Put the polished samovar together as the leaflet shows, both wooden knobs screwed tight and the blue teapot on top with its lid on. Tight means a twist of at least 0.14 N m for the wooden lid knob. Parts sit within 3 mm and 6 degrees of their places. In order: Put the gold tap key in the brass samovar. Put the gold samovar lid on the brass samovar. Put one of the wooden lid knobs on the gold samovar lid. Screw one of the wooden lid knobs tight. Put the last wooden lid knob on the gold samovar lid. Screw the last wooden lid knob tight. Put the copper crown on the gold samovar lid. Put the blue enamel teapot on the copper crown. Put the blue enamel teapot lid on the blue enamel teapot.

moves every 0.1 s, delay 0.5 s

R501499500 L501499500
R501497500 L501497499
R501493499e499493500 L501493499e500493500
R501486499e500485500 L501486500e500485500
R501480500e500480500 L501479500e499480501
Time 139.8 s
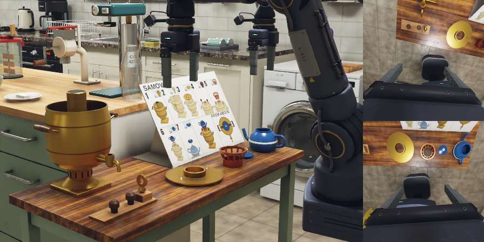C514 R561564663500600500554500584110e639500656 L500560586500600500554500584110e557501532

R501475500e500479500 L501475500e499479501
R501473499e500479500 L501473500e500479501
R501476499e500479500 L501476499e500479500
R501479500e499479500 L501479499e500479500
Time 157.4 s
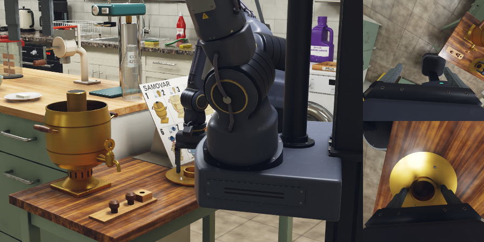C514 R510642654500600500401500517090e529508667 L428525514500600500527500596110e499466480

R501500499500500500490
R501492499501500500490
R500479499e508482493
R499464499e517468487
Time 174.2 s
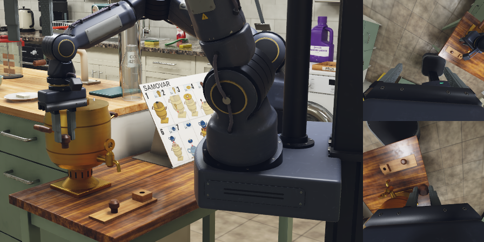C514 R425592580501600500428501430027e484508624 L428525513500600500527500596110e499466480

R501484544501486500500e507503515
R502492535501493500500
R502498522
R502500510
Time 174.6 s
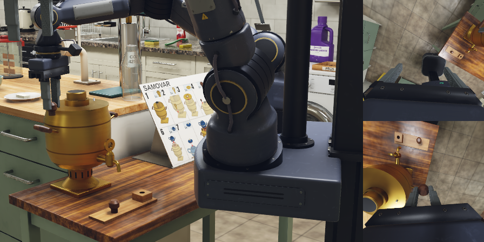C514 R415575598500600500466500406027e487507629 L428525514500600500527500596110e499466480

hold
hold
hold
R501502500
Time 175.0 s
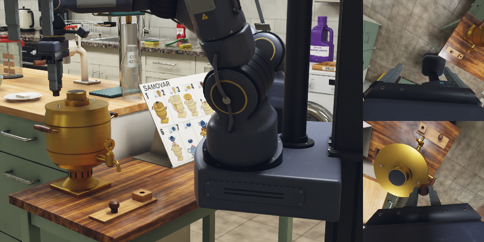C514 R414568617500600500488500401027e491507636 L428525514500600500527500596110e499466480

R502504500
R502505500
R501505500
R501505500
R501505500
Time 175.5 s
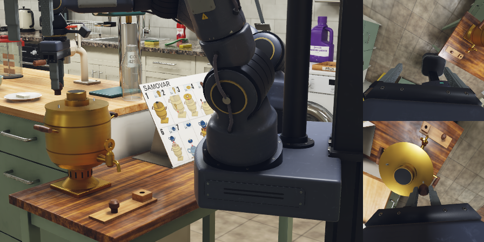C514 R414568620500600500488500401027e491507637 L428525514500600500527500596110e499466480

R501504500
R501504500
R502505500
R502505500
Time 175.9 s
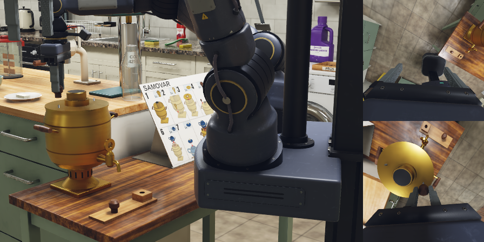C514 R414570620500600500488500401027e491508637 L428525514500600500527500596110e499466480

R501504500
R501504500
R501505499
R501504499499500500500
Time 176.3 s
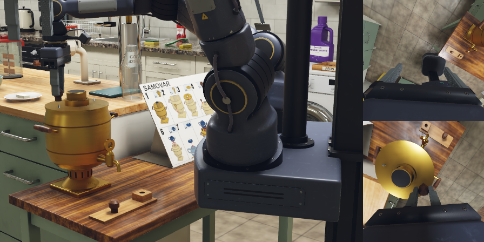C514 R414573620500600500488500401027e491509638 L428525514500600500527500596110e499466480

R501502500
R501500500500500500500
hold
hold
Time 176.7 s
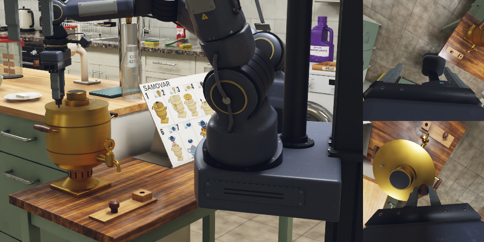C514 R415575620500600500488500401027e491510638 L428525514500600500527500596110e499466480

R501500500500523500500
R501500500500546500500
R501500500500555500500e499497496
R501500500500555500500
R501500500500556500500
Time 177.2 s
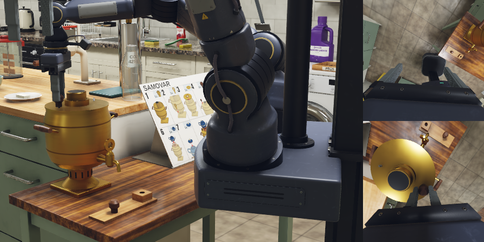C514 R415576620500600500488500401027e491510638 L428525514500600500527500596110e499466480

R501500500500555500500
R501500500500554500500
R501500501500555500500
R502500501500555500500e499497496
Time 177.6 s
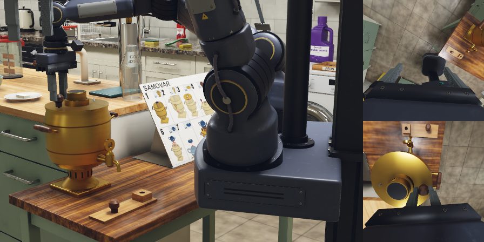C514 R414576620500600500438500421026e491509637 L428525514500600500527500596110e499466480

R502500500500555500500
R502500500500554500500
R501500500500555500500
R502500500500556500500
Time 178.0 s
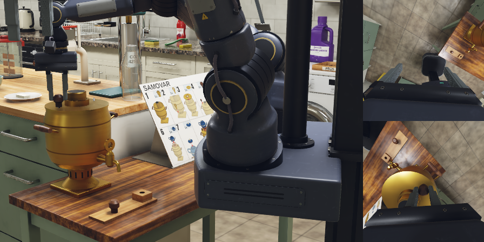C514 R414577620500600500400500494026e491505634 L428525514500600500527500596110e499466480

R502500500500555500500
R501500500500555500500e498498494
R501500500500556500500
R501500499500555500500
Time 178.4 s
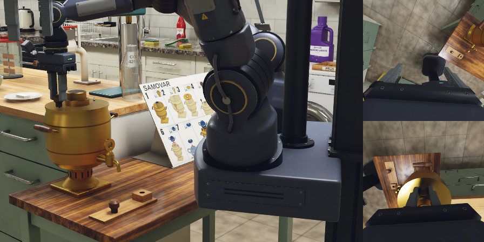C514 R414577620500600500428500569026e491503632 L428525514500600500527500596110e499466480

R501500499500556500500
R501500499500555500500
R501500499500556500500
R501500499500556500500
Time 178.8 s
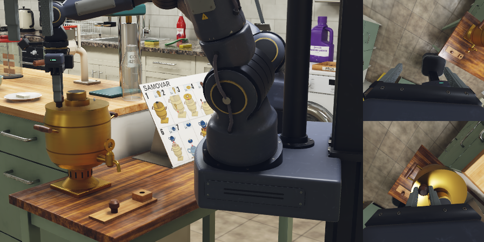C514 R415577620500600500503500600026e491500629 L428525514500600500527500596110e499466480

R501500499500555500500e498498493
R501500500500554500500
R501500500500554500500
R501500500500554500500
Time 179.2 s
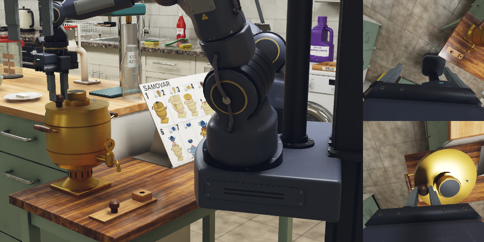C514 R415577620500600500576500565026e490498625 L428525514500600500527500596110e499466480

R501500500500552500500
R501500500500533500500
R501500500500511500500
R501500500500502500500
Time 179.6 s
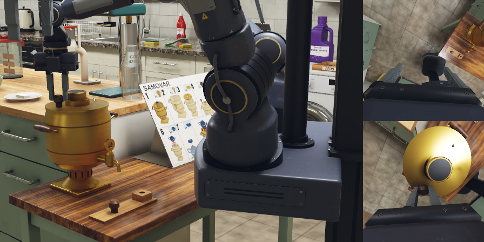C514 R415577620500600500599500487026e490496621 L428525514500600500527500596110e499466480

hold
hold
R501500500500499500513
hold
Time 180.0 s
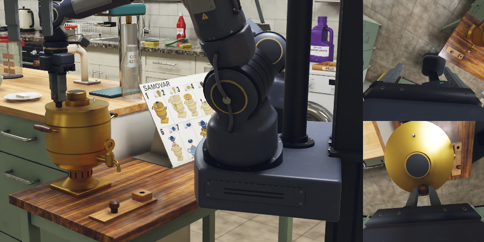C514 R415577620500600500569500428026e490495617 L428525514500600500527500596110e499466480

hold
hold
R501499500500496501500
R501499500500477501500
R501499500500457500500
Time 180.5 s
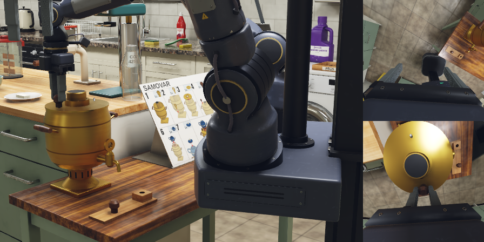C514 R415577620500600500567500426026e489494617 L428525514500600500527500596110e499466480

R501499500500448500500
R501499500500446500500e500507513
R501499500500446500500
R501499501500444500500
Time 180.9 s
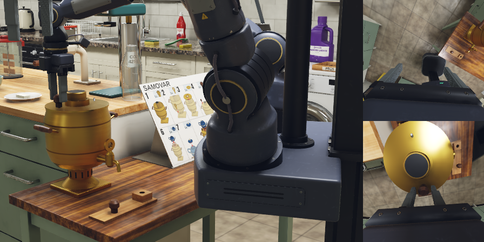C514 R415577620500600500569500428039e490494617 L428525514500600500527500596110e499466480

R501499500500446500500
R501500500500446500500
R501500500500445500500
R501499500500445500500
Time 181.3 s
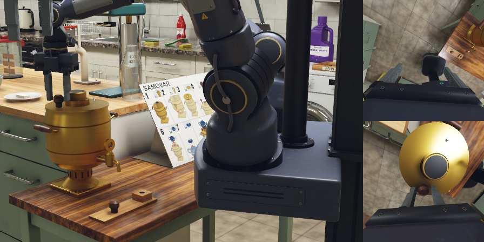C514 R414577620500600500600500491039e490496621 L428525514500600500527500596110e499466480

R502499500500446500500e500508510
R502500499500445500500
R501500500500445500500
R501499499500445500500
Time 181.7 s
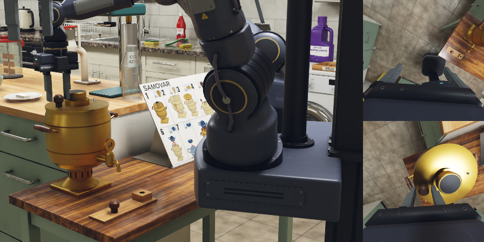C514 R414577620500600500574500567039e490498625 L428525514500600500527500596110e499466480

R501499500500445501500
R501500500500445501500
R501500500500445500500e499510508
R501499500501445500500
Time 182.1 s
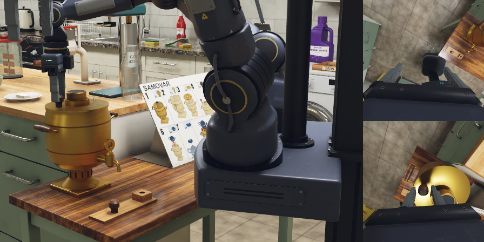C514 R415577620500600500500500600039e491501629 L428525514500600500527500596110e499466480

R501499500500445500500
R502499500500446500500
R501499500500446501500
R501499499500445501500
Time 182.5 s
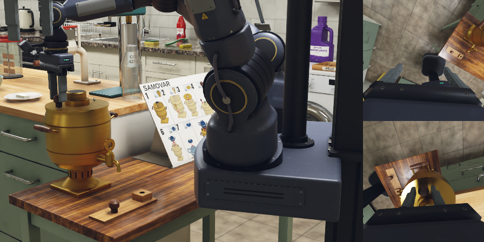C514 R414577620500600500427500568039e491503632 L428525514500600500527500596110e499466480

R501500500500446500500e498510505
R501500500500449500500
R501500500500468500500
R501499500500489500500
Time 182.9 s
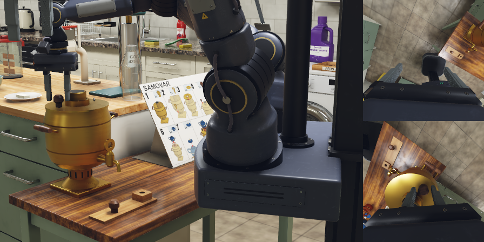C514 R414577620500600500400500492039e491506635 L428525514500600500527500596110e499466480

hold
hold
hold
hold
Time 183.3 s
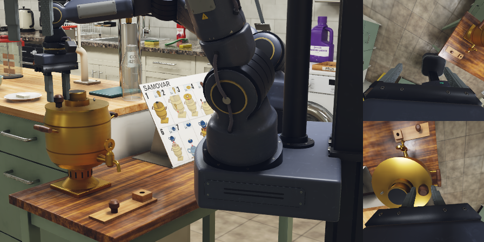C514 R414577620500600500436500423039e491509637 L428525514500600500527500596110e499466480

R502499500
hold
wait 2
R501499499500499501461
hold
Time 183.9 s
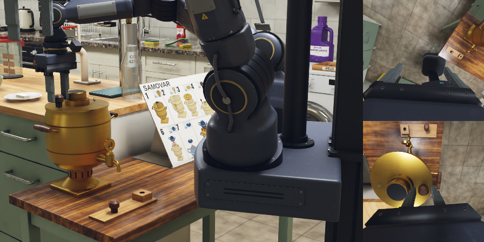C514 R414577620501600500444500417039e490509637 L428525514500600500527500596110e499466480

R501499500500500500500
hold
hold
hold
R501499500500512500500
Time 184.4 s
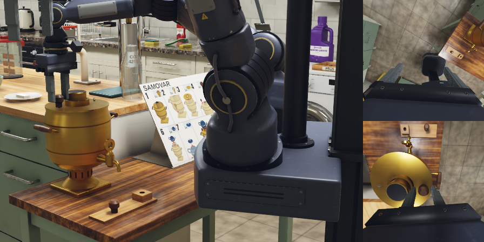C514 R415577620500600500445500417039e491509637 L428525514500600500527500596110e499466480

R501499500500534500500
R501499500500550500500e499497496
R502499500500554500500
R502499500500555500500
R501499500500554500500
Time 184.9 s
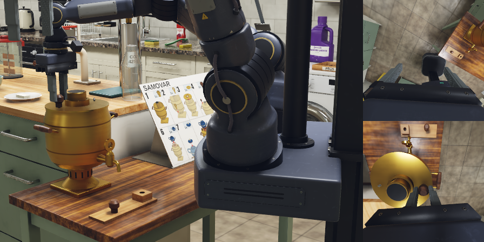C514 R415577620500600500445500417027e491509637 L428525514500600500527500596110e499466480

R501499499500555500500
R501499499500554500500
R501499499500555500500e498497494
R501499500500555500500
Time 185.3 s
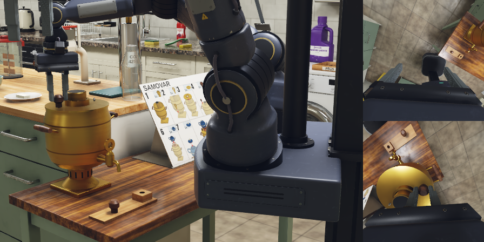C514 R415577620500600500405500467027e491507636 L428525514500600500527500596110e499466480

R502499500499555500500
R502499500500556500500
R501499500500555500500
R501499499499554500500
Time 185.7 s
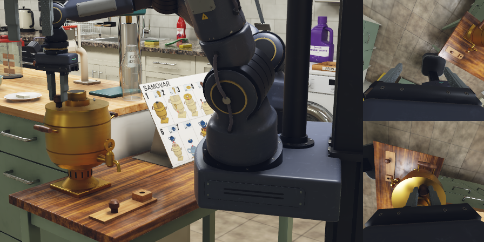C514 R415577620500600500411500546027e491503633 L428525514500600500527500596110e499466480

R501499500500555500500e498498494
R501499500500556500500
R501499500499555500500
R501499500500556500500
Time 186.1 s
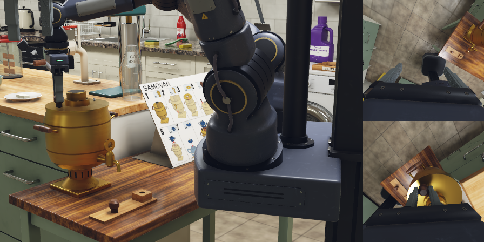C514 R415577620500600500475500597027e491501630 L428525514500600500527500596110e499466480

R501499499500555500500
R501499499500554501500
R502499500500554501500
R501499500500554500500
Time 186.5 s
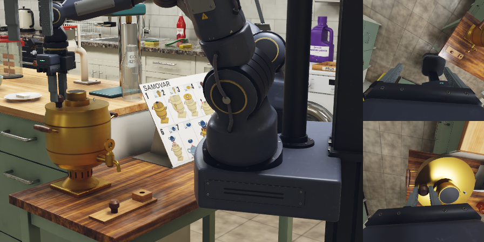C514 R415577620500600500562500579027e490498626 L428525514500600500527500596110e499466480

R501499500500555500500e498499493
R501499500500555500500
R502499500500542500500
R502498500500521500500
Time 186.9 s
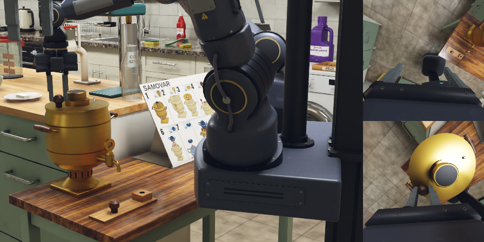C514 R415577620500600500598500518027e490497622 L428525514500600500527500596110e499466480

hold
hold
R501499500
hold
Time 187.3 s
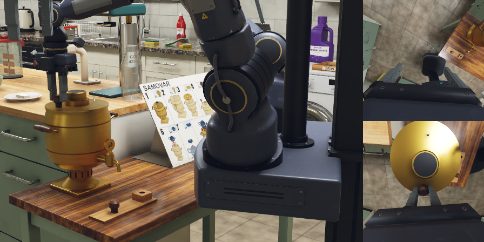C514 R414577620500600500580500440027e490495618 L428525514500600500527500596110e499466480

R501498500500500500512
hold
hold
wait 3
R501500500500487500500
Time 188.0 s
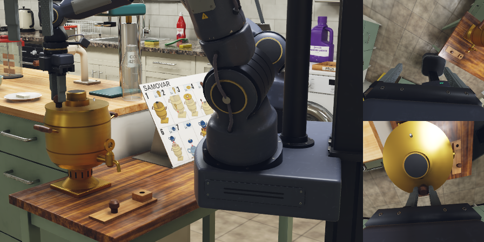C514 R415577620500600500568500426027e490495617 L428525514500600500527500596110e499466480

R501500500500466500500
R502500500500451500500
R502500500500445500500
R501499500500446500500
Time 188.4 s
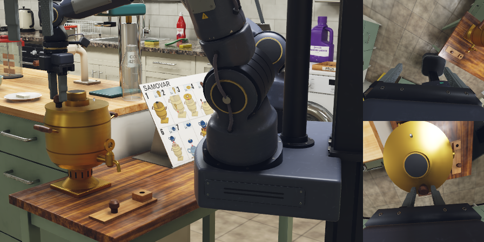C514 R415577620500600500568500426039e490495617 L428525514500600500527500596110e499466480

R501499500500445500500
R501499500500446501500e501507512
R501500500500445500500
R501499500500445500500
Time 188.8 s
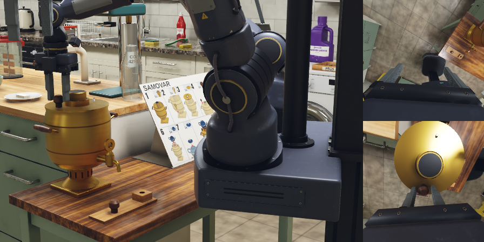C514 R415577620500600500596500472039e490495619 L428525514500600500527500596110e499466480

R501499500500444500500
R502499500500445500500
R502500500500445500500
R501500500500445500500
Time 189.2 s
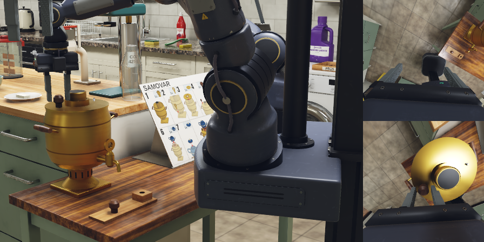C514 R415577620500600500581500559039e490498625 L428525514500600500527500596110e499466480

R501500500500446500500e499509510
R501499500500445500500
R501499500500446500500
R501499500500445500500
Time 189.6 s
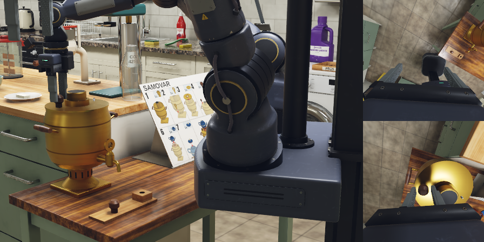C514 R415577620500600500521500598039e491499627 L428525514500600500527500596110e499466480

R501499500500445500500
R501499499500445501500
R502500499500445501500e500509508
R502500500500446500500
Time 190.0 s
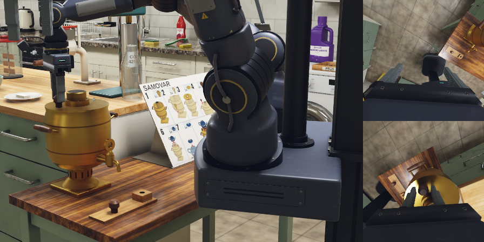C514 R415577620500600500443500582039e491502631 L428525514500600500527500596110e499466480

R501499500500446500500
R500499500500445501500
R501499500500445500500
R502499500500458500500
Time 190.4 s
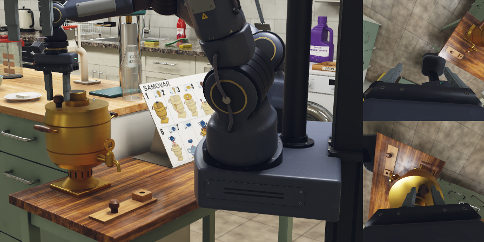C514 R415577620500600500401500512039e491505634 L428525514500600500527500596110e499466480

R501499500500480501500
hold
hold
hold
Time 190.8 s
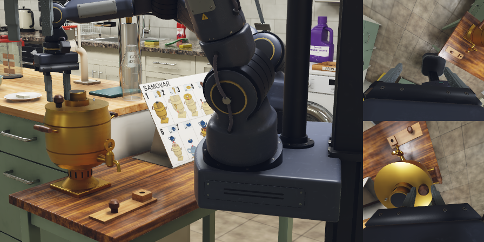C514 R415577620500600500424500435039e491508636 L428525514500600500527500596110e499466480

R501500500500501500461
hold
hold
hold
hold
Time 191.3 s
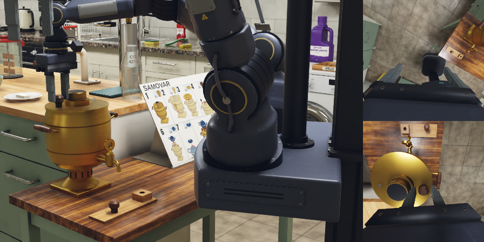C514 R415577620500600500445500417039e491509637 L428525514500600500527500596110e499466480

hold
R501499500500512500500
R501499500500534500500e499500498
R501499500500549500500
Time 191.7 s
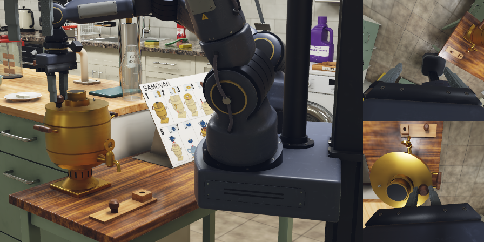C514 R414577620500600500444500417027e491509637 L428525514500600500527500596110e499466480

R502499500500553500500
R502499499500555500500
R501499499500555500500
R501499500500555500500e498497495
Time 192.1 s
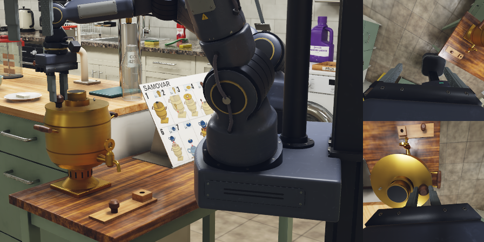C514 R414577620500600500433500426026e491508637 L428525514500600500527500596110e499466480

R501499500500554500500
R501499500500556500500
R501499500500554500500
R501499500499555500500
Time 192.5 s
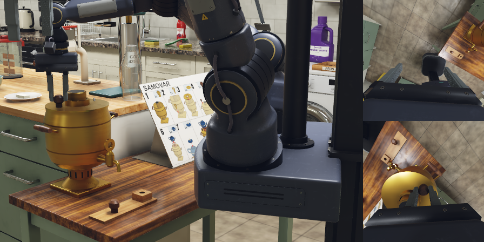C514 R415577620500600500400500498026e491506635 L428525514500600500527500596110e499466480

R501499500499554500500
R501499499500554500500
R501499499500555500500e498497493
R502499499499554500500
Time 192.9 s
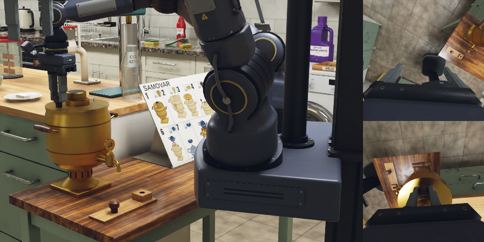C514 R415577620500600500430500572026e491503633 L428525514500600500527500596110e499466480

R502499500500554500500
R501499500500547500500
R501499500500531500500
R501499500500522500500
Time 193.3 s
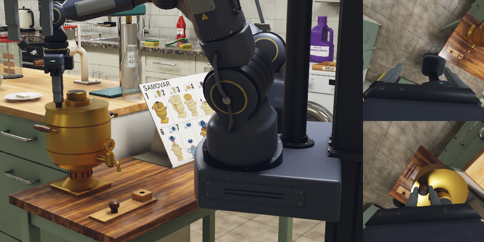C514 R414577620500600500506500600026e491500629 L428525514500600500527500596110e499466480

R501499500500519500500
R501499500500518500500
R501499500500518500500
R501499500500526500500
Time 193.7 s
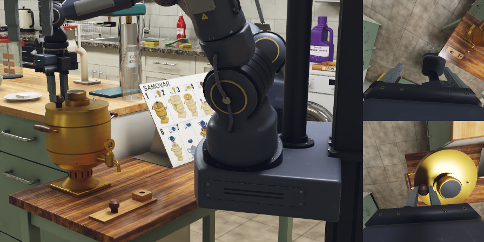C514 R415577620500600500570500571026e490498626 L428525514500600500527500596110e499466480

R501499500500541500500e499499496
R501499500500551500500
R502499500500553500500
R502499500500547501500
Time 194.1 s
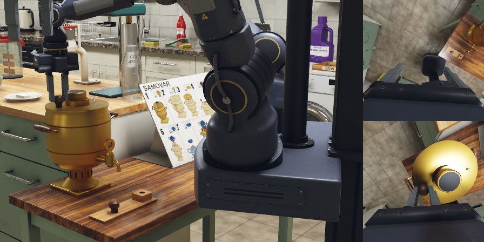C514 R415577620500600500588500548026e490498624 L428525514500600500527500596110e499466480

R502499500500532500500
R501499500500521500500
R501499500500519500500
R501499500500518500500
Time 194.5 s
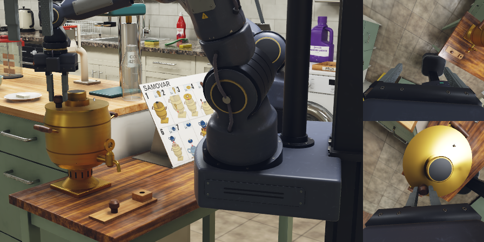C514 R414577620500600500599500487026e490496622 L428525514500600500527500596110e499466480

R501499500500518500500
R501499500500514500500
hold
hold
